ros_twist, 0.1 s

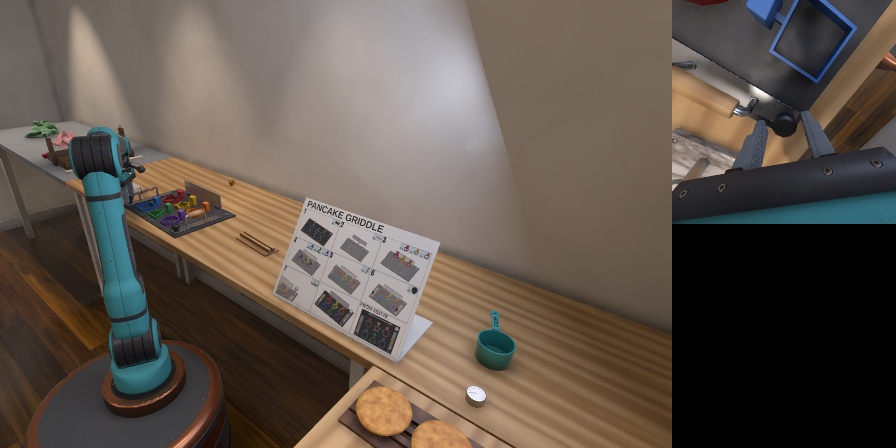R 392 541 42, 0 0 -100, -76 -65 0, 43. Base. Camera -375 -1085 695, 74 52 -43, 58 -81 3

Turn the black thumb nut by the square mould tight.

twist: {linear: {x: 0.003, y: -0.004, z: -0.014}, angular: {x: 0.00, y: 0.01, z: 0.72}}
gripper: {position: 0.043}
cmd_vel: {linear: {x: 0.000, y: 0.000}, angular: {z: 0.00}}
